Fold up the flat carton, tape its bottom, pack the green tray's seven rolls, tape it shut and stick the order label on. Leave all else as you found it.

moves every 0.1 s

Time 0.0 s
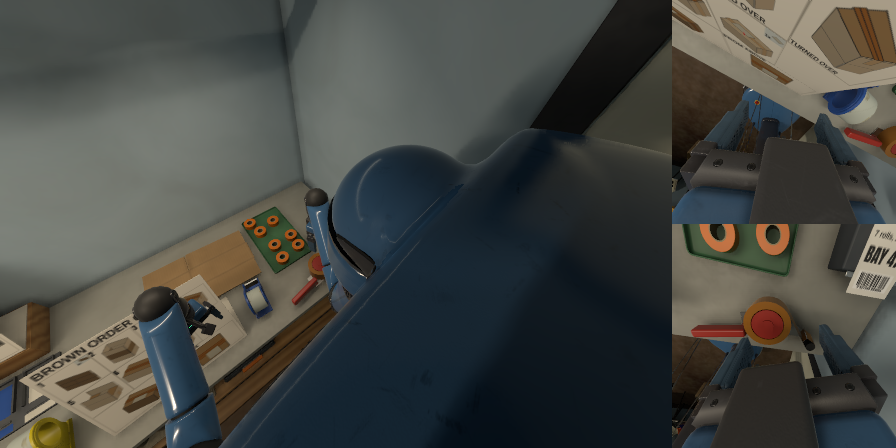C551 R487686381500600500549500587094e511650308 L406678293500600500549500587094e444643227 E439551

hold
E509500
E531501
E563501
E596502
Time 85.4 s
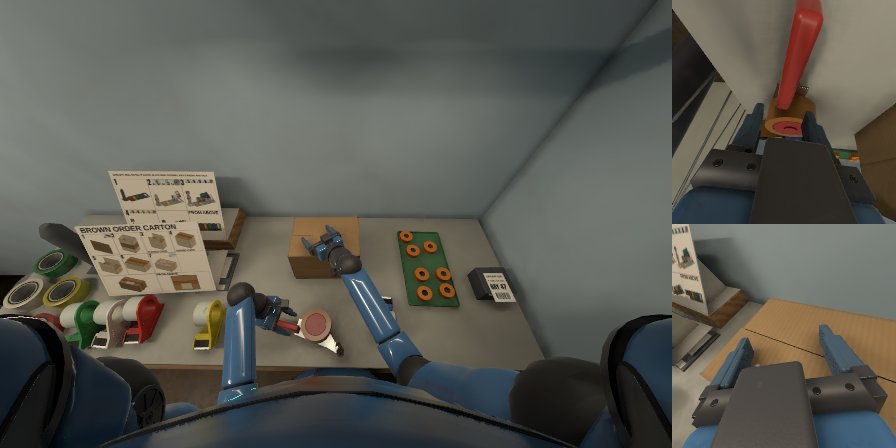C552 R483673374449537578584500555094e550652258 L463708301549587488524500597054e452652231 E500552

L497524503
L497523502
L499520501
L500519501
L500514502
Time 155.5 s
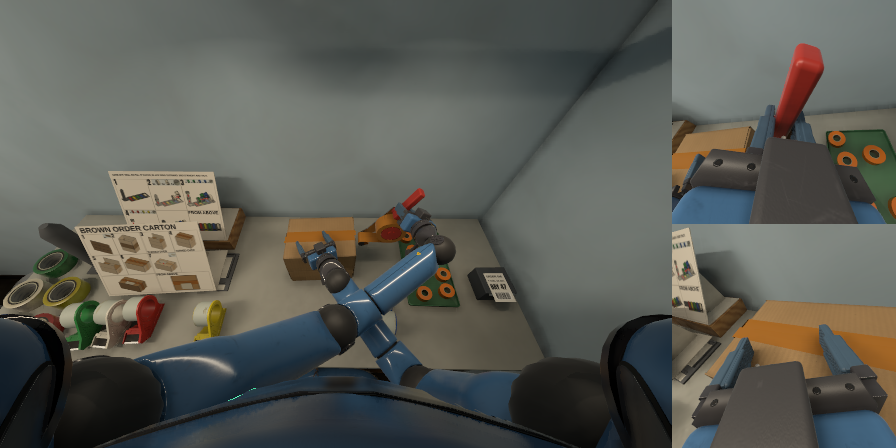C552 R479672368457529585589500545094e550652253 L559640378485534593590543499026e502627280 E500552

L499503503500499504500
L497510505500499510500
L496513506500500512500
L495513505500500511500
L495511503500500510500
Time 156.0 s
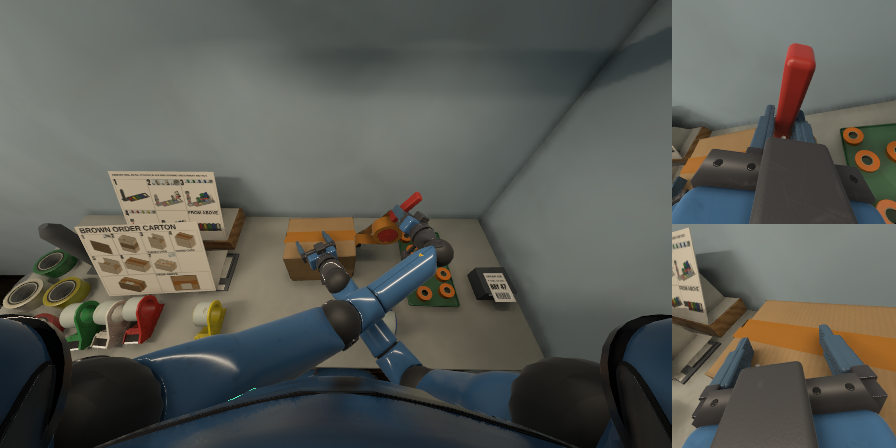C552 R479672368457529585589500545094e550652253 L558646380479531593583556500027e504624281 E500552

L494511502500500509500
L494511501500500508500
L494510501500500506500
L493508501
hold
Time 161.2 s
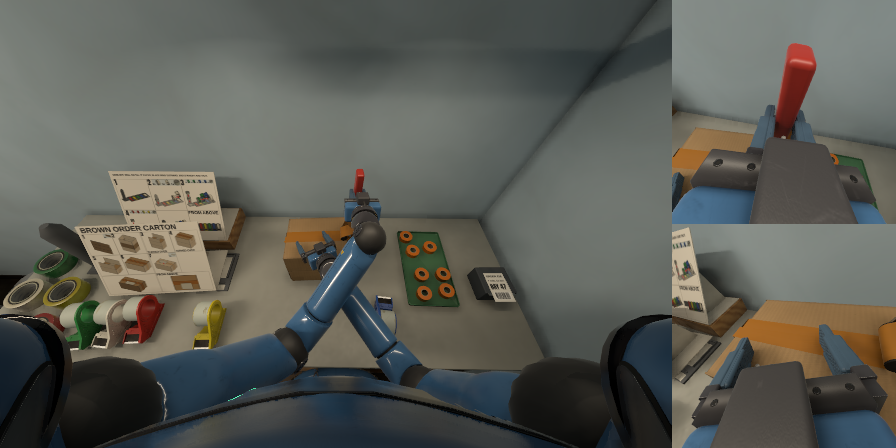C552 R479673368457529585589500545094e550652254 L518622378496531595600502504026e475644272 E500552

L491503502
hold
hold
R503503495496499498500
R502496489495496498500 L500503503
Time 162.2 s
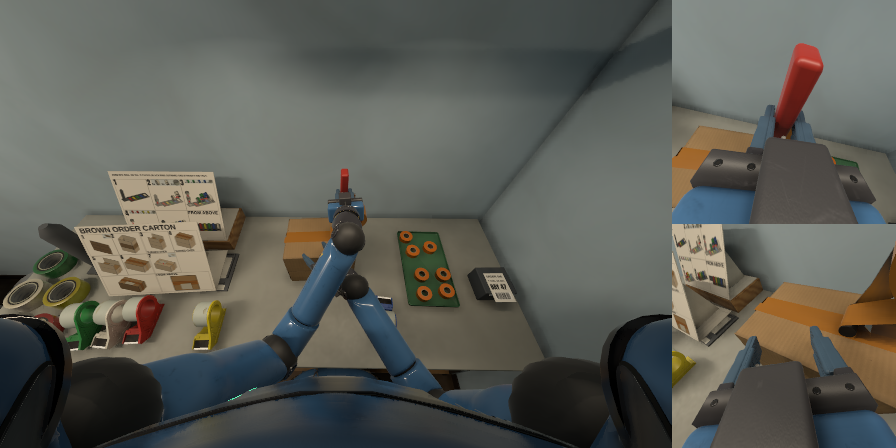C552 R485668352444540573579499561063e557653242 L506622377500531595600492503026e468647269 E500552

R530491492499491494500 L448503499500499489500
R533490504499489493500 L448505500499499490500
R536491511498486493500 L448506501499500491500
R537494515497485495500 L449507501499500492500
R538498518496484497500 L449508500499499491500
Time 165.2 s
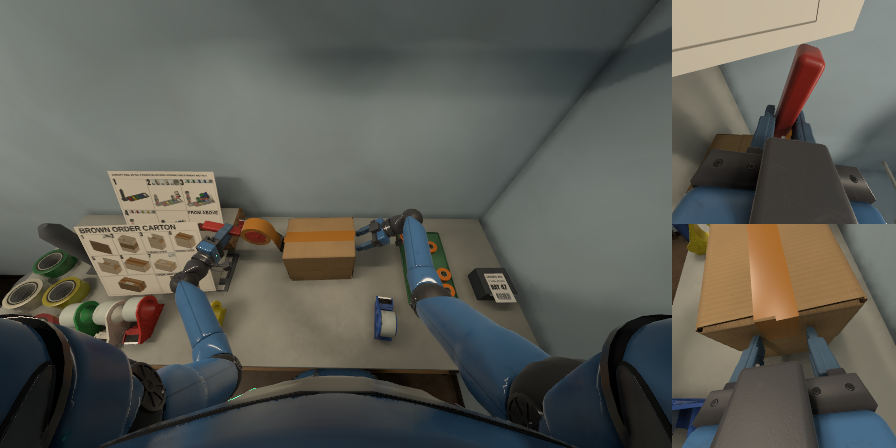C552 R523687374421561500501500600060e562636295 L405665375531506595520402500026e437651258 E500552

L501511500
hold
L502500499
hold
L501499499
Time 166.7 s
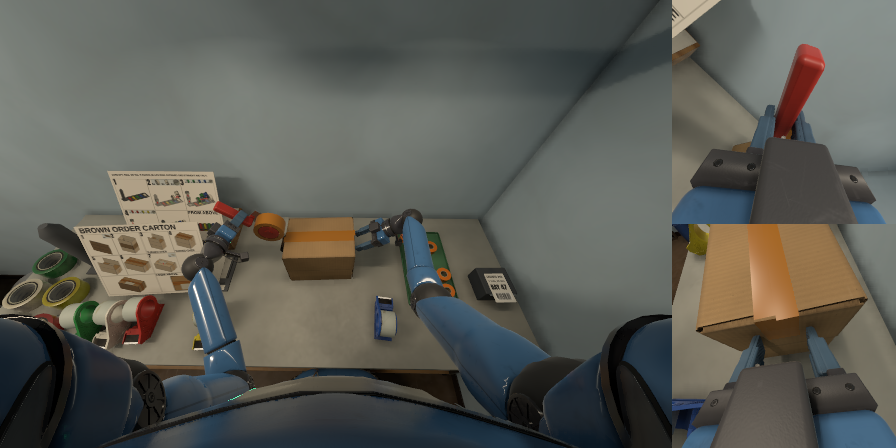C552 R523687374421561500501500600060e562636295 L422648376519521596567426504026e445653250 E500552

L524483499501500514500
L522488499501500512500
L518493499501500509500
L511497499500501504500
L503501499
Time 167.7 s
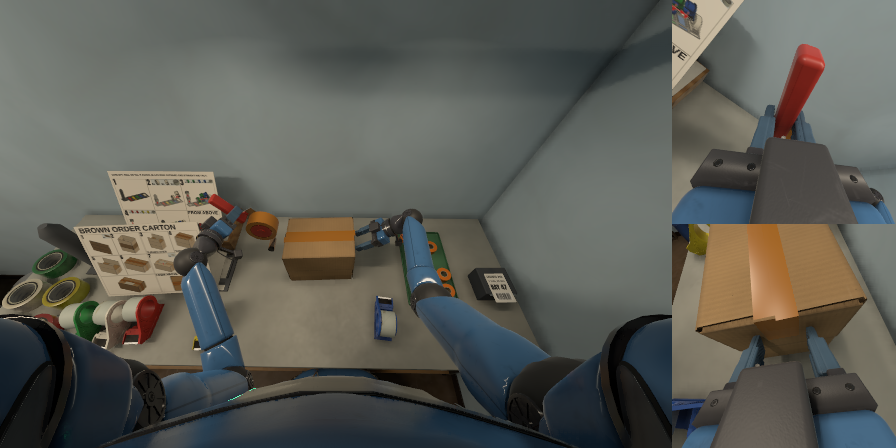C552 R523687374421561500501500600060e562636295 L416643376516523596578437503026e444652252 E500552

hold
hold
hold
hold
hold
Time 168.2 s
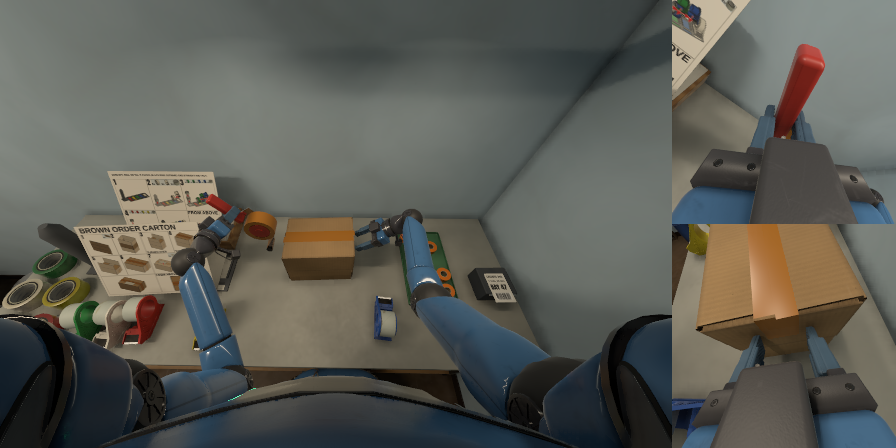C552 R523687374421561500501500600060e562636295 L416643376515523596578437503026e444652253 E500552

L500498499500500498500
hold
hold
L501498499
hold
R502500500 L501497497
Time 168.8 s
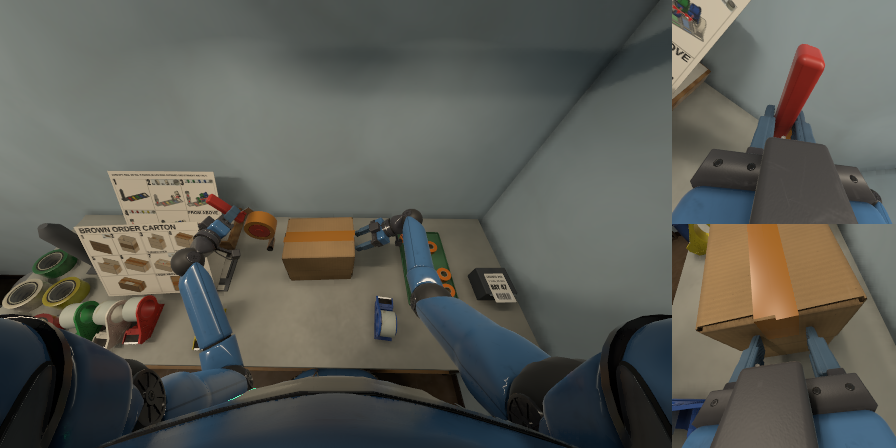C552 R523687374421561500501500600060e562636295 L416643376515524596577436503026e444652253 E500552

R508502500 L499489490497503501500
R513505499500499500500 L500481481493506503500
R511512499500498500500 L510486471491507504500
R506517498500498500500 L522499464489508504500
R503512498 L532510462488508502500
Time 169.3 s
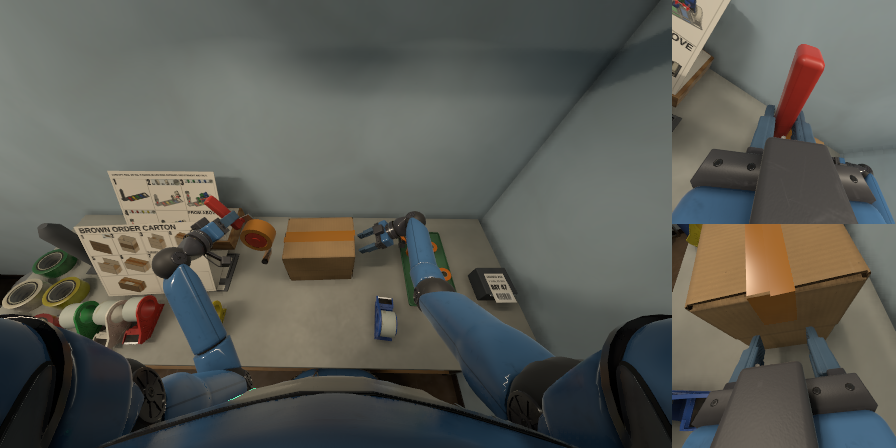C552 R527692374421561498498501600060e564634298 L420638364523538590582442503026e444652251 E500552

L538515463489508501500
L541519467491507499500
L543521470492506496500
L544523474493505494500
L545523477494504492500
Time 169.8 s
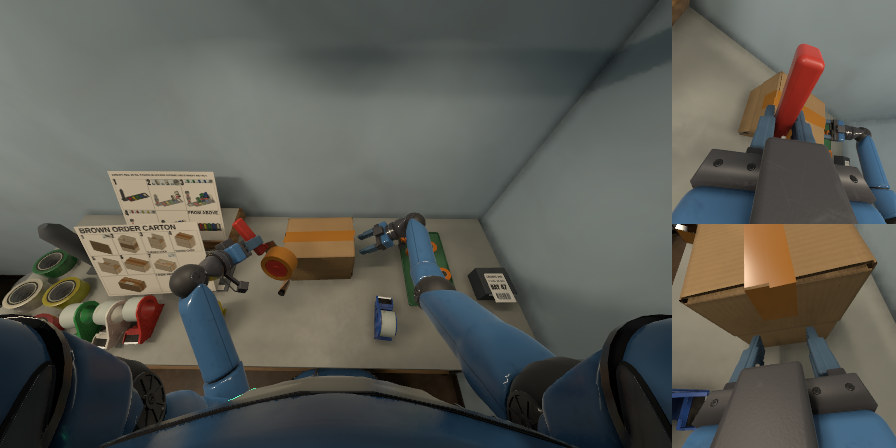C552 R528693374421561498498500600060e564633299 L442649348534551579581441503026e453653236 E500552

L546523479495504491500
L546524480495504491500
L547524481495504491500
L546524480495504490500
L546525479494505490500
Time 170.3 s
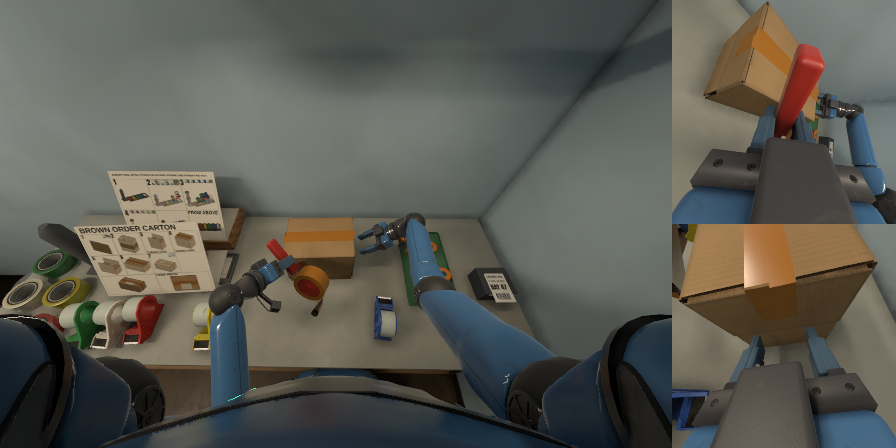C552 R528693374421561498498500600060e564633299 L467663337547551572571429504026e454649218 E500552

L545526479493507491500
L543526479493507492500
L541528479493507492500
L535529480493507494500
L527528483494506495500
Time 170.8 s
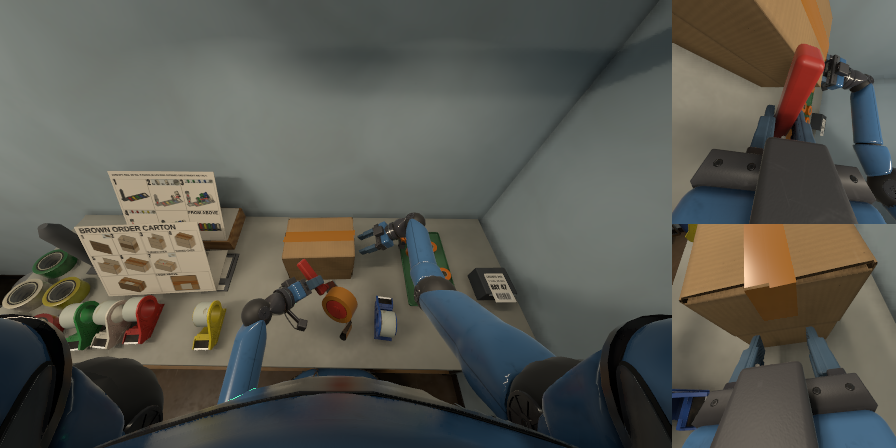C552 R528693374421561498498500600060e564633299 L490678327561552559562422505026e446647212 E500552

L517525488495503497500
L509520493495500499500
L503514496494496501500
L499510497492492503500
L497507496490489504500
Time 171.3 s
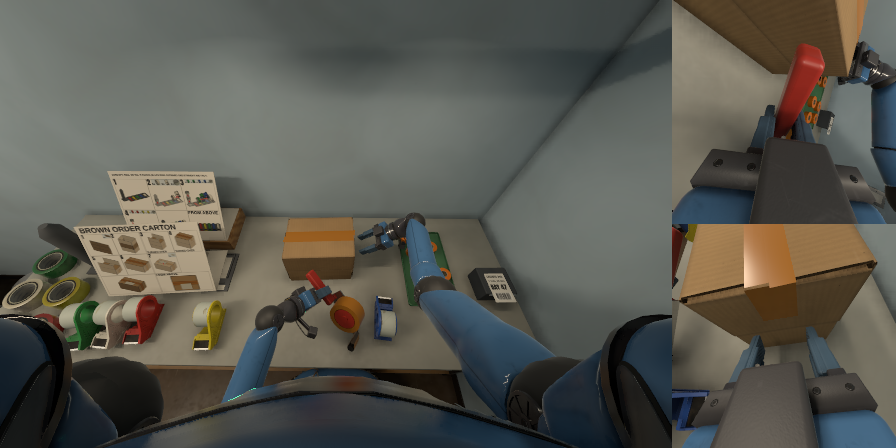C552 R528693374421561498498500600060e564633299 L494689323558559556563424516026e442647213 E500552

L495505496489488504500
L494506496488487504500
L494506496487486503500
L494507495487486502500
L493508495487487502500
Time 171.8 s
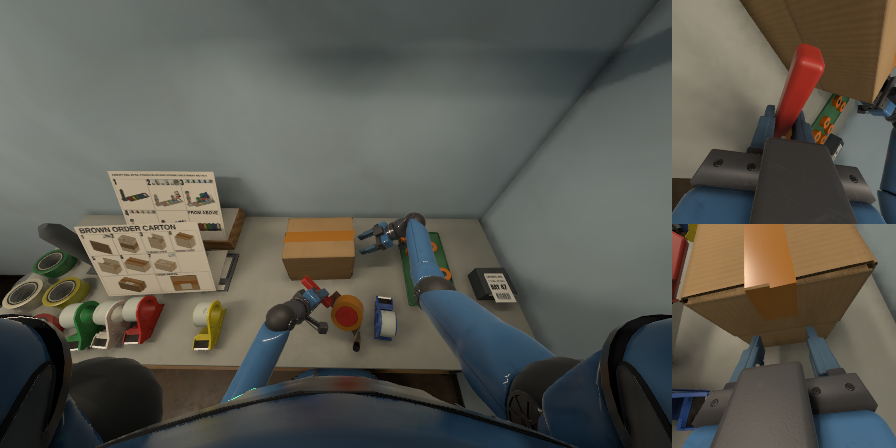C552 R528693374421561498498500600060e564633299 L491693321539575553561436547026e438648216 E500552

L491509494487487502500
L491510492488487502500
L491510491488487502500
L491511490487488501500
L491513490487488500500
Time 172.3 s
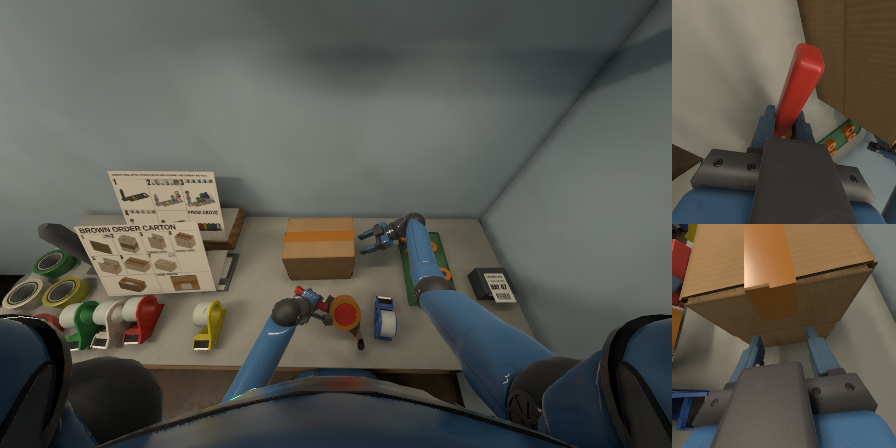C552 R528693374421561498498500600060e564633299 L486699317525588540547453574026e439649220 E500552

L490513489488487500500
L489513487488487500500
L490512486488488499500
L491513484488488498500
L491513483488487497500
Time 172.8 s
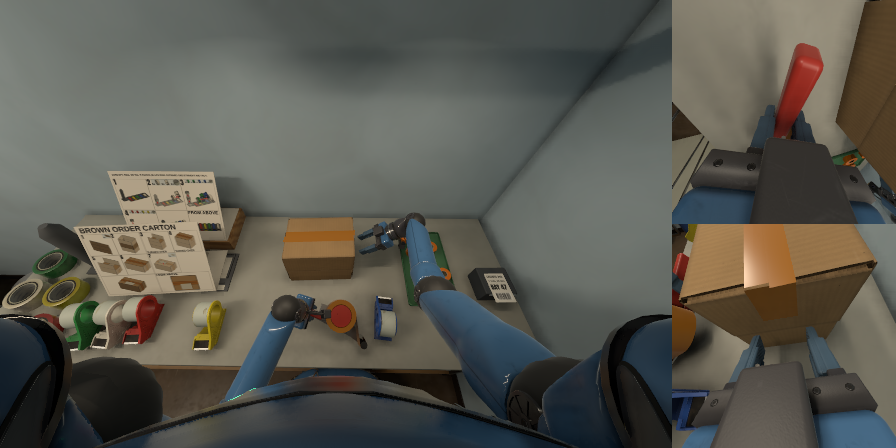C552 R528693374421561498498500600060e564633299 L481706310519595523526473593026e441650222 E500552

L491514482488487497500
L492514480488488497500
L493514479489488496500
L494515478489487496500
L494515476489487495500
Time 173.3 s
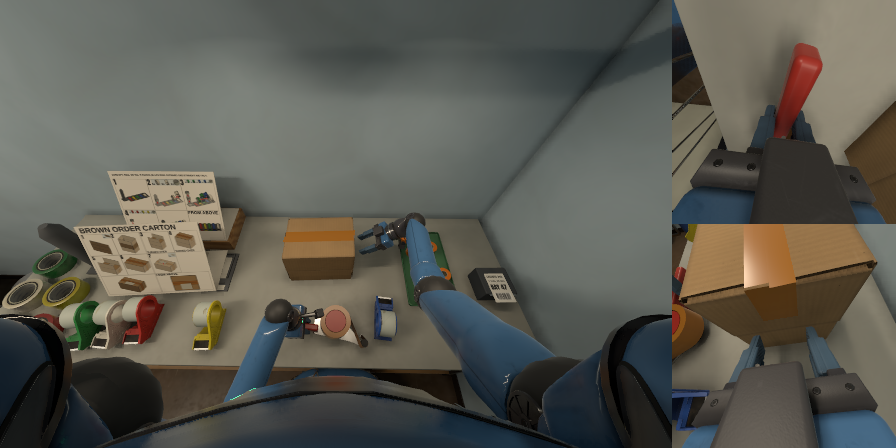C552 R528693374421561498498500600060e564633299 L477715299522597506500494600026e442649219 E500552

L495514478490488495529
L498508487494493497500
L500502495
L500500499500500500500
hold
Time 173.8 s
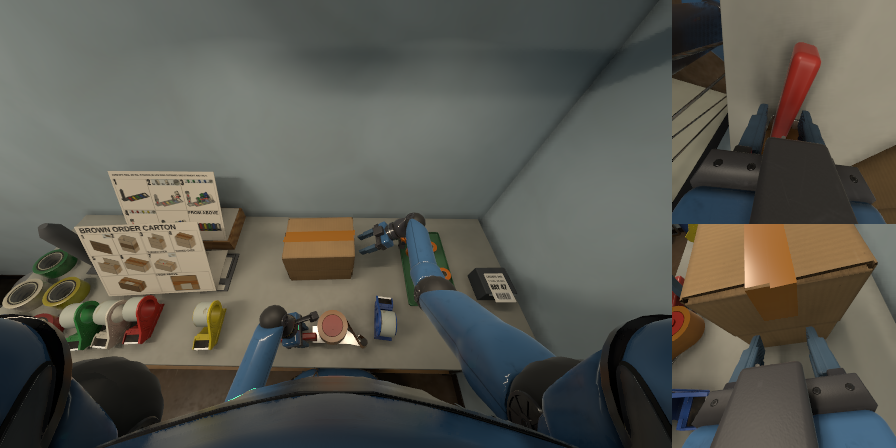C552 R528693374421561498498500600060e564633299 L475719293527596499488504599051e443649216 E500552

hold
hold
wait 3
L499500500
hold
hold
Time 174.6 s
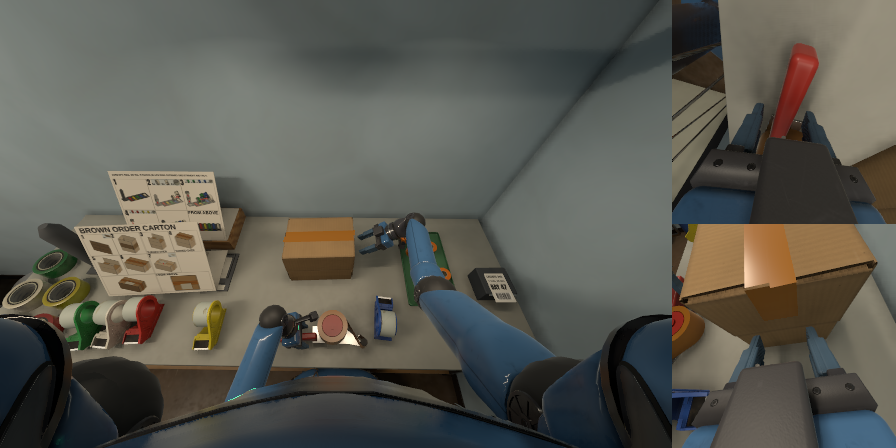C552 R528693374421561498498500600060e564633299 L475719293527596499488504599055e443649216 E500552

hold
L498480501501501500500
L495462503502503500505
L490464507504507500500
L485474511506511500500
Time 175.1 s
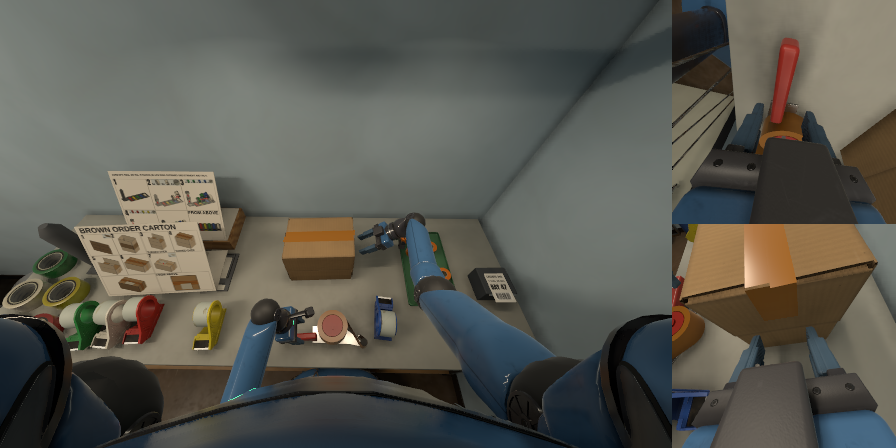C552 R528693374421561498498500600060e564633299 L472706295527596502496499600060e445648215 E500552

L482483514507514500500
L481488516508516500500
L481490518509516500500
L482491518509516500500
L483492518509516500500
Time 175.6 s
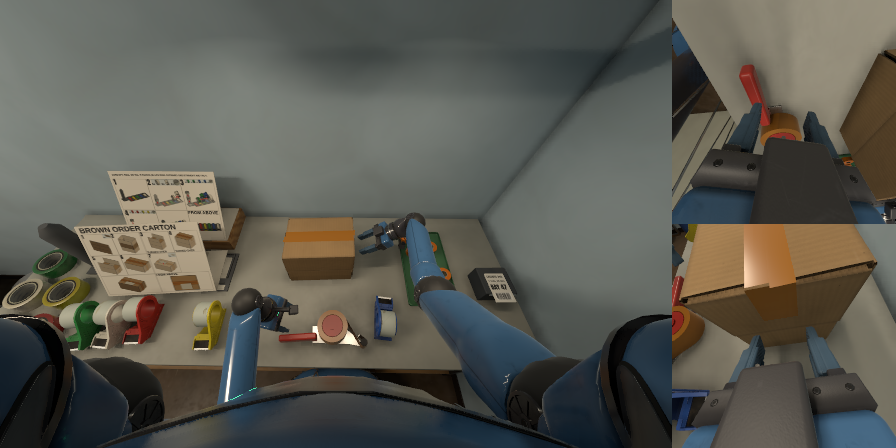C552 R528693374421561498498500600060e564633299 L463700303529595508523485596060e451650219 E500552

L484492518509516500500
L485493519509516500500
L486493520509516500500
L486493521509516500500
L487494521509516500500
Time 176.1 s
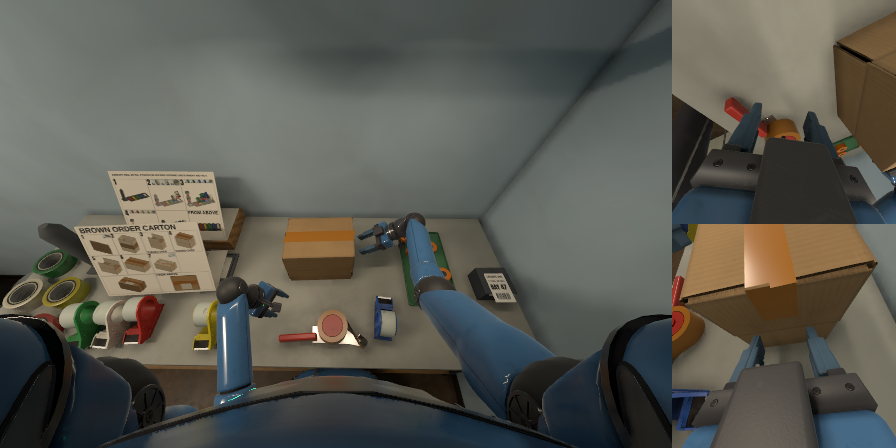C552 R528693374421561498498500600060e564633299 L454696315534593516553468579060e453652228 E500552

L488495521510515500500
L488494521510515500500
L489494522510516500500
L489494522510516500500
L490494523510515500500
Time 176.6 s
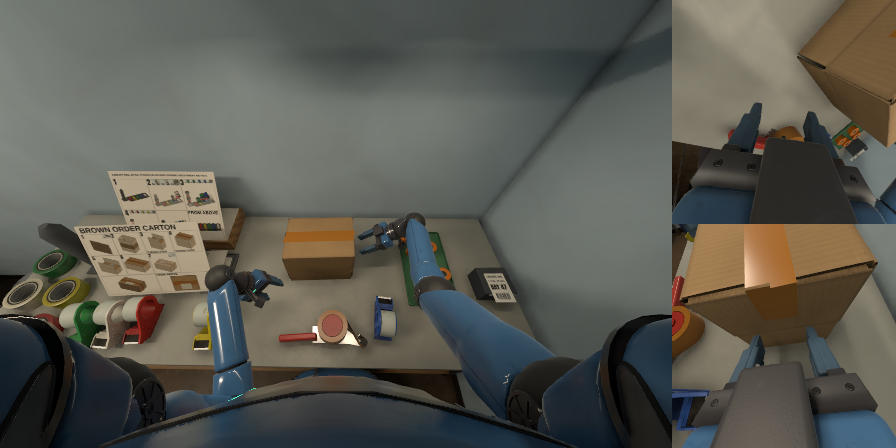C552 R528693374421561498498500600060e564633299 L447693328540589522572455552060e451653239 E500552

L490494523509515500500
L491494523510515500500
L491495523510516500500
L492495522510516500500
L492494522510515500500
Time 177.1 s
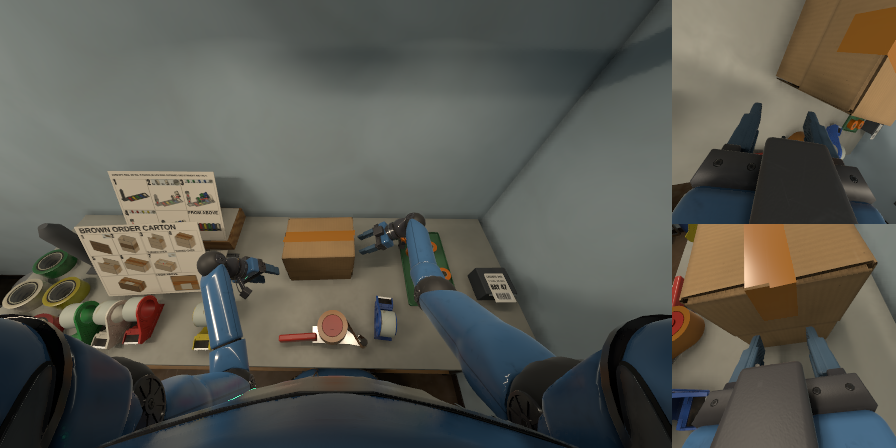C552 R528693374421561498498500600060e564633299 L443690340548584525583448519060e446652251 E500552

L493494522510515500500
L493494521510515500500
L494495521510515500500
L494495520510515500500
L495495519510515500500
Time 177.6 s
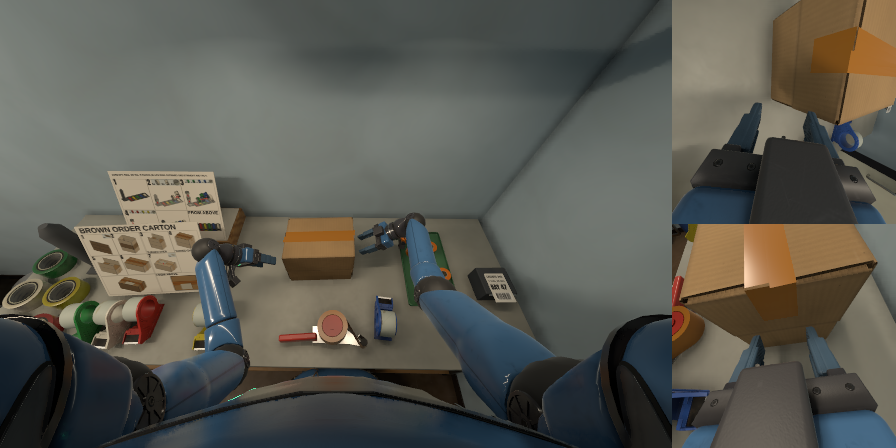C552 R528693374421561498498500600060e564633299 L439687352555579526583447484060e440650263 E500552

L495496519510515500500
L496497518510515500500
L497497516511515500500
L497498515511515500500
L497498515510515500500
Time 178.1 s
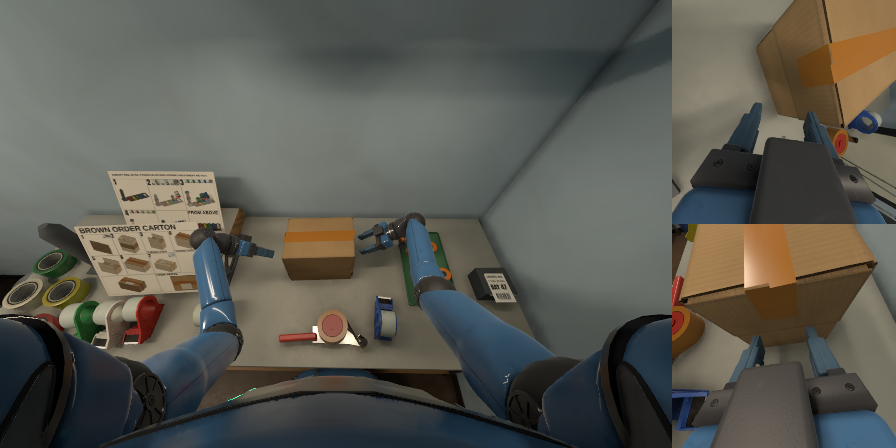C552 R528693374421561498498500600060e564633299 L437686361563574524573453451060e435646274 E500552

L498499514510515501500
L499499512510515501500
L500500511510515500500
L500501511510515499500
L501501510510515499500
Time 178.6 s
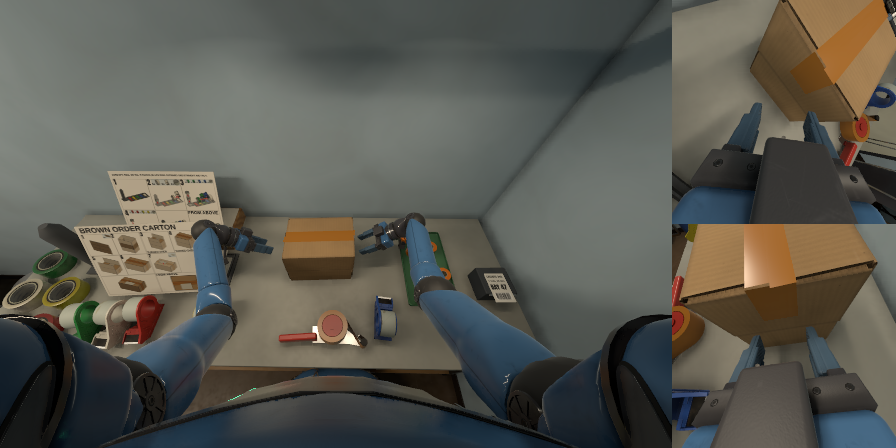C552 R528693374421561498498500600060e564633299 L437686368569570518555465424060e430641284 E500552

L502501508511515500500
L503502507511515500500
L504502507510515499500
L505503506510515499500
L506504504511515499500
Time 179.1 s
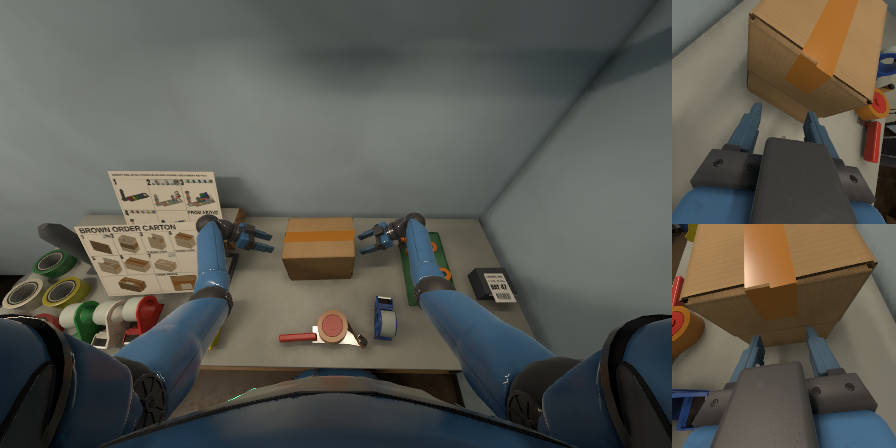C552 R528693374421561498498500600060e564633299 L439688372575566510529482406060e427635293 E500552

L508505503511515498500
L510507502510515498500
L515511500510514498500
L517513499509513498500
L511509499506508499500
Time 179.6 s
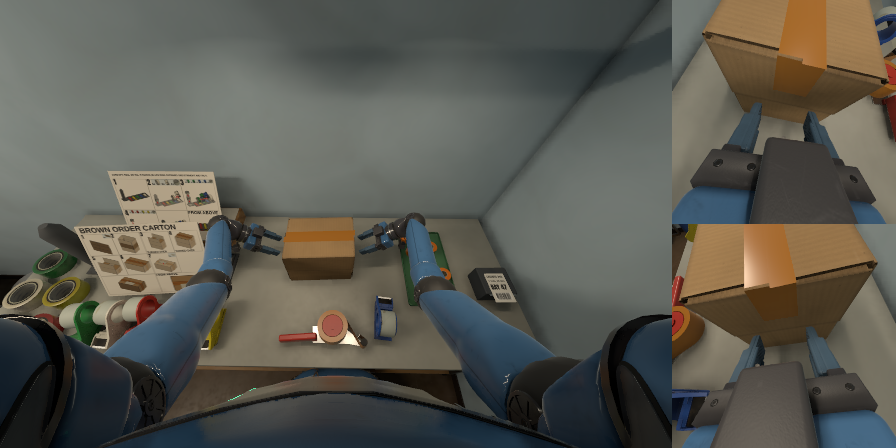C552 R528693374421561498498500600060e564633299 L446693372579561502503499400060e427629301 E500552

hold
L500500499
hold
R499499499 L501499499
R493500499 L507499499
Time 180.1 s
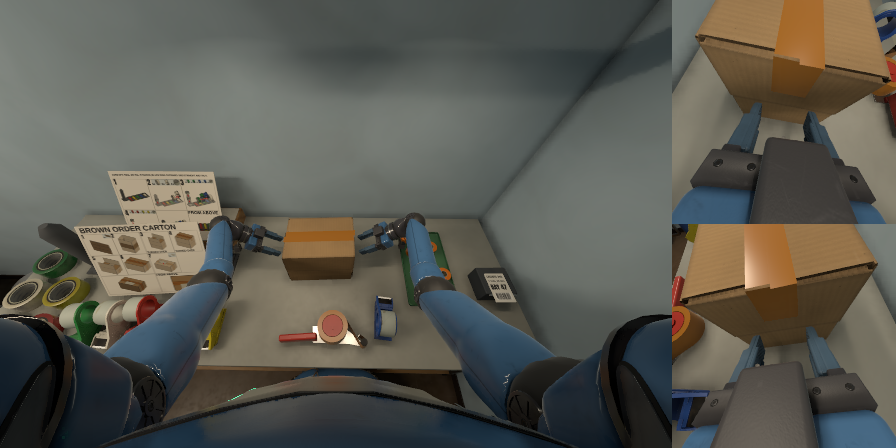C552 R527693374421561498498500600060e564634299 L447693372579561502502500400060e427629301 E500552

R486500498 L514499498499500501500
R485500498 L515500498
R489498499 L513498498500500499500
R496489499500500502500 L509489499500500497500
R499480496500499506500 L510480500500500494500
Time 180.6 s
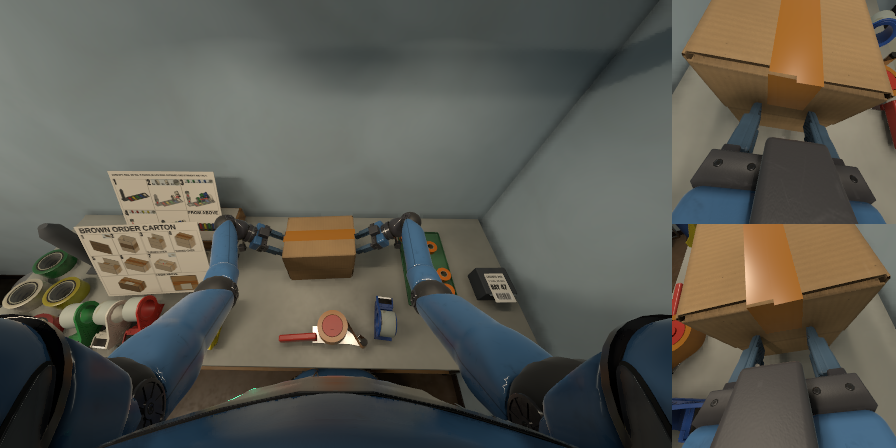C552 R523690374420560499499500600061e562635297 L452690371580560501501500400061e430632298 E500552

R501473495500499510500 L514473499500500491500
R504469494500499513500 L517469498500500487500
R506468493500500516500 L520468498500500484500
R507469493500500518500 L522470497500500482500
R508471493500499518500 L522472497500500482500
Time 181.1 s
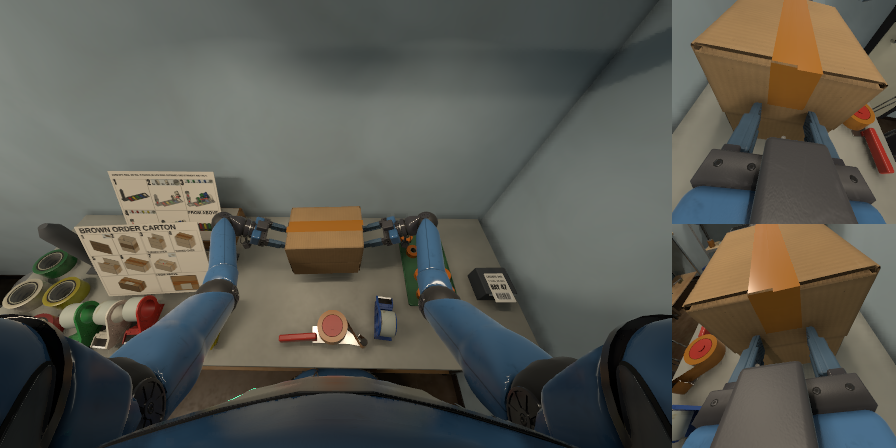C552 R529674371407537501501500600061e567637294 L460674370593538500500500400061e430633297 E500552

R508473493500499518500 L522473498500499482500
R508475493500499518500 L522474498500499482500
R507476493500499518500 L522476497500500482500
R507478493500499518500 L522478497500500482500
R506480494500499516500 L520480498500499484500
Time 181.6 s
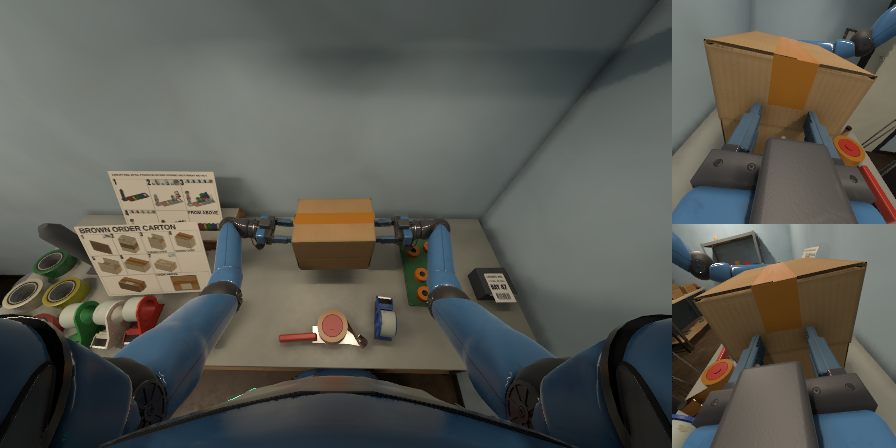C552 R536661369400505502502500600060e572636294 L469661368600506498498500400061e432634296 E500552

R502488496500499509500 L514488499500499490500
L508496500
R495499498500498501500
hold
hold
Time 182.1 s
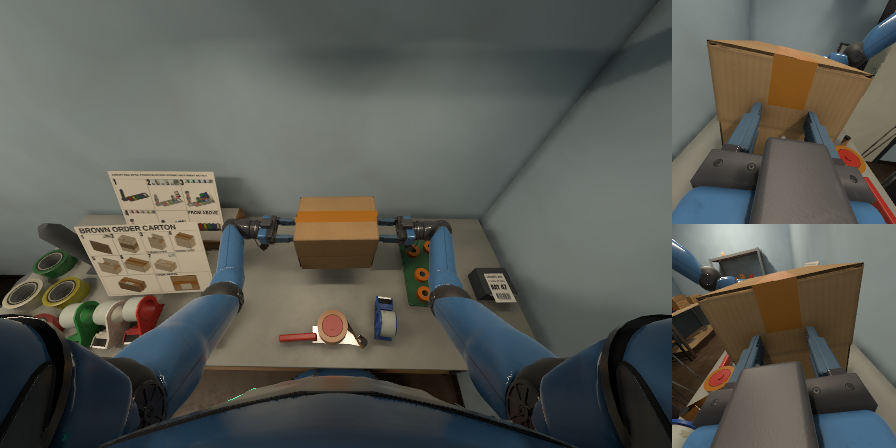C552 R537659368400500502502500600060e573636294 L470659368600500498498500400061e433635296 E500552

hold
R495500498478499500500 L506500501478499500500
R495500498456499501500 L505500501457499501500
R495499498449498501500 L505500501449499501500
R495499499448498501500 L505500501448499501500
